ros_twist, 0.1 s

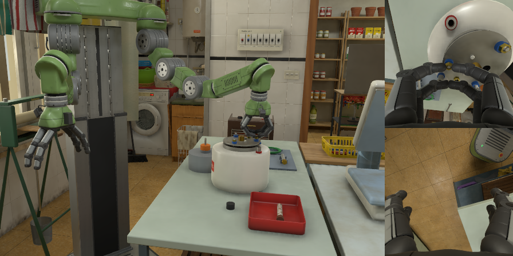R 511 -379 207, 0 -1 -100, -38 92 -1, 126, tips 19 -86 139, 18 86 140, -18 86 139, -18 -86 139. L 616 322 192, -14 12 -98, -62 -79 -1, 8, tips 19 11 130, 18 -12 130, -18 -6 129, -18 6 129. Base. Camera 1479 -674 503, -76 61 -21, 62 78 1

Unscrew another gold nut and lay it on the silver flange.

right_twist: {linear: {x: 0.000, y: 0.000, z: 0.000}, angular: {x: 0.00, y: 0.00, z: 0.00}}
right_gripper: {position: 0.126}
right_thumb: {thumb_x: 0.000, thumb_y: 0.000, thumb_z: 0.000}
right_index: {index_x: 0.000, index_y: 0.000, index_z: 0.000}
right_middle: {middle_x: 0.000, middle_y: 0.000, middle_z: 0.000}
right_ring: {ring_x: 0.000, ring_y: 0.000, ring_z: 0.000}
left_twist: {linear: {x: 0.000, y: 0.000, z: 0.000}, angular: {x: 0.00, y: 0.00, z: 0.09}}
left_gripper: {position: 0.000}
left_thumb: {thumb_x: 0.000, thumb_y: 0.000, thumb_z: 0.000}
left_index: {index_x: 0.000, index_y: 0.000, index_z: 0.000}
left_middle: {middle_x: 0.000, middle_y: 0.000, middle_z: 0.000}
left_ring: {ring_x: 0.000, ring_y: 0.000, ring_z: 0.000}
cmd_vel: {linear: {x: 0.000, y: 0.000}, angular: {z: 0.00}}
